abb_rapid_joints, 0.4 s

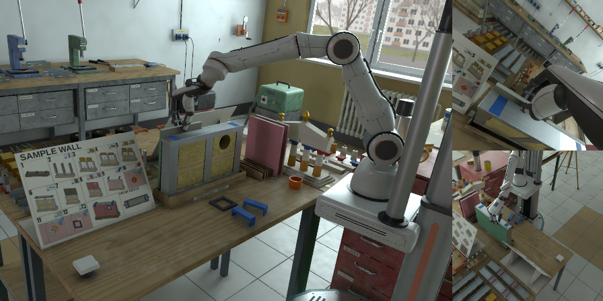R joints -27 27 84 -43 46 40, 733 281 290, 4 1 -100, 100 -9 4, 7, tips 21 52 177, 33 80 178, 8 80 178, -15 61 79, -31 59 72. Torso joints 524. Base. Camera -251 1315 759, 55 -75 -36, -78 -62 9
MoveAbsJ [-27.0,26.7,83.7,-43.0,45.5,39.7], vmax, fine, tool0;
g_MoveTo 6.7;
Set_thumb [20.8,52.1,176.6];
Set_index [33.4,80.0,178.0];
Set_middle [8.3,80.1,177.8];
Set_ring [-14.7,60.7,79.4];
Set_little [-31.0,59.4,72.1];
Set_torso [523.9];
Set_base [0.0,0.0,0.0];

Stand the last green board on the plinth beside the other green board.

MoveAbsJ [-27.0,26.1,83.0,-42.5,46.8,38.3], vmax, fine, tool0;
g_MoveTo 0.0;
Set_thumb [22.8,74.7,168.6];
Set_index [31.0,68.3,173.7];
Set_middle [8.2,69.4,172.6];
Set_ring [-14.3,60.6,79.5];
Set_little [-30.0,59.0,73.0];
Set_base [0.0,-0.1,0.0];
